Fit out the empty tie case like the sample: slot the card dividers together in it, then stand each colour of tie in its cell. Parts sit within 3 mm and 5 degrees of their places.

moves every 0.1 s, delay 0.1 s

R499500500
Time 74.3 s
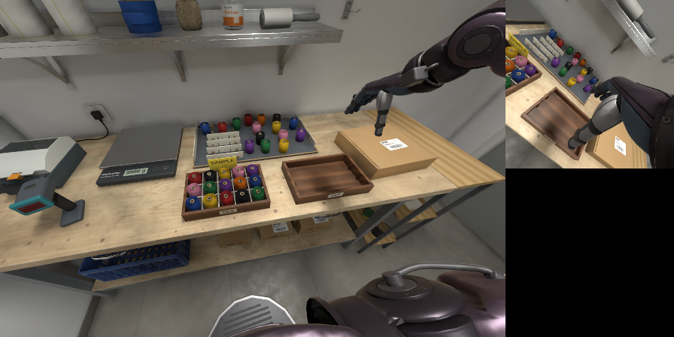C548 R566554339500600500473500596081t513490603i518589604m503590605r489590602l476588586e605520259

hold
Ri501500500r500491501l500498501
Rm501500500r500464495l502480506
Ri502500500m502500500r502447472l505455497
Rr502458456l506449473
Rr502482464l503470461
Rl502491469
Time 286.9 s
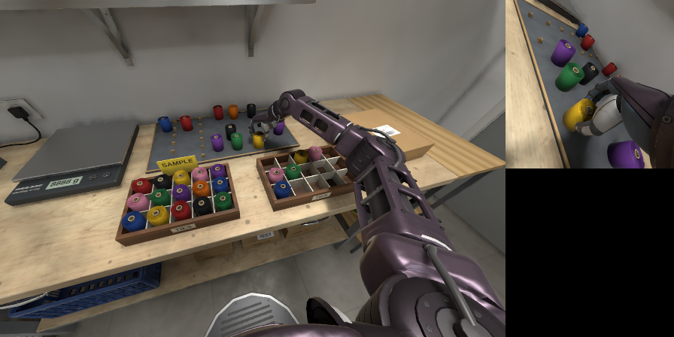C548 R506599386493600506423491564040t513512605i520564606m505565605r492534551l483533547e566565316

R499484499r499500498l500500498
R499473498
R500464498
R503461492r500501499l500501499
R508465482500499500500
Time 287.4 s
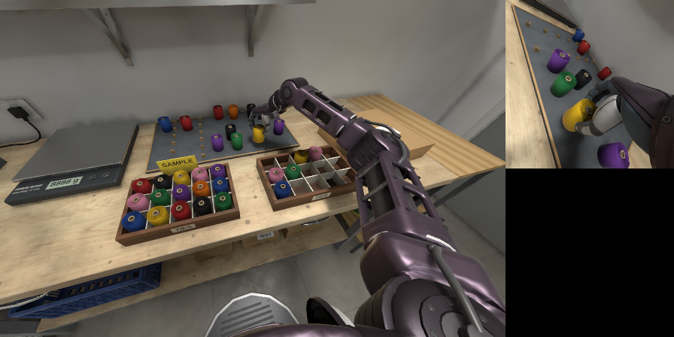C548 R506589386493600506423491564040t513512604i520564606m505565605r491534549l482533544e566560317

R514476470500498500500
R520488460500496500500e537496481
R523496454499496500500r500501499l500501499e541499475
R523499452499496500500e540500472
R522500453499496499500e538498470
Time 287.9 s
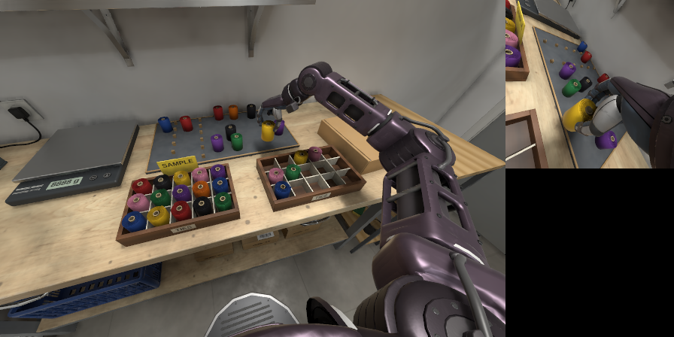C548 R514579370492600506421490560040t513512604i520564606m505565605r492535548l482535543e581557309

R522501453499496499500
R522499453499496500500
R523500453499496500500
R522500454499496500500
R522501455499496500500
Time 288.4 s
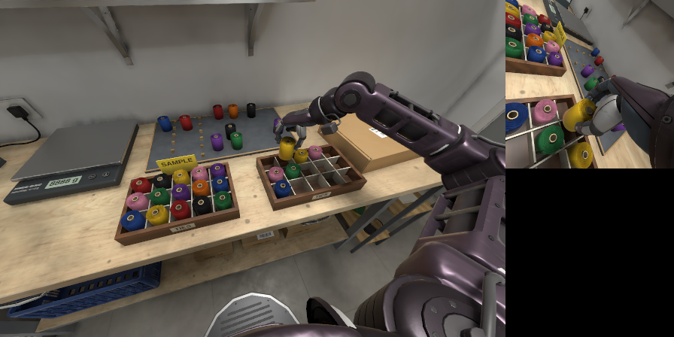C548 R527578345493600505417491555040t513512604i520564606m505565605r492535547l482535543e599554291

R519502461499496500500
R514504470499497500500
R507506482
R503508492499499500500
R500507498
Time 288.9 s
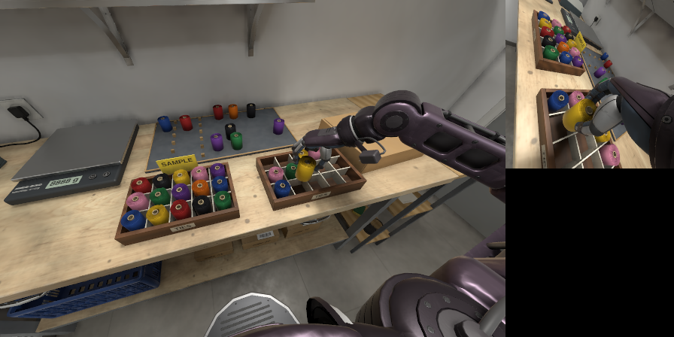C548 R536579327492600505414491550040t513512604i520564606m505565605r492535547l482535543e609552274

R499505500
hold
R499501500
hold
hold
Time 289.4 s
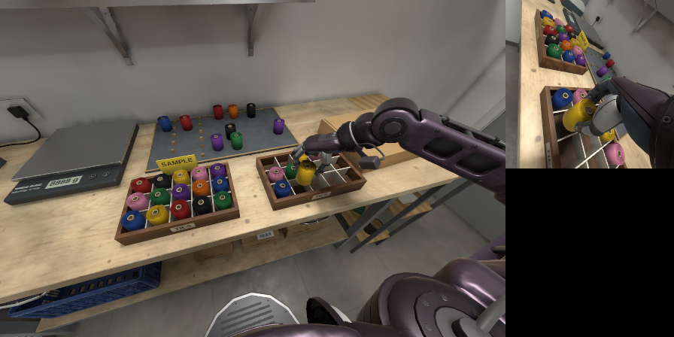C548 R536582327492600504414491550040t513512604i520564606m505565605r492535547l482535543e609552272

hold
hold
hold
R498500500
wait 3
R498507501499500501500e501495499
R498516502498500501500
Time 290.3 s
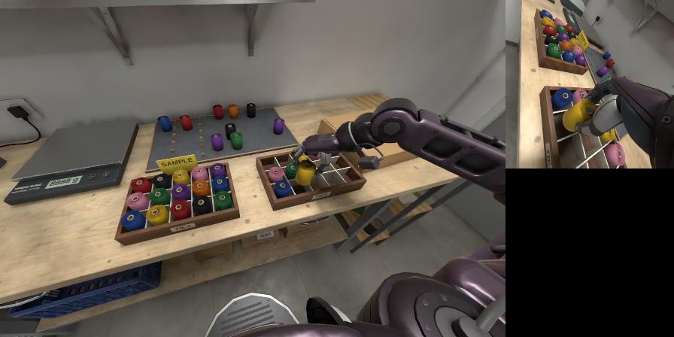C548 R536582327492600504414491550040t513512604i520564606m505565605r492535547l482535543e609552273

R498523501
R498526500499499501500
R499524499
R500520499500500500500
R499514499
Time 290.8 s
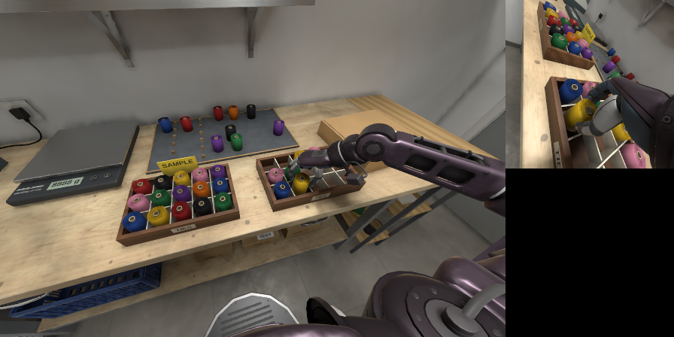C548 R535596327490600501414491549040t513512604i520564606m505565605r492535547l482535543e609553272

R499509500
R499505500
R499503500
hold
hold
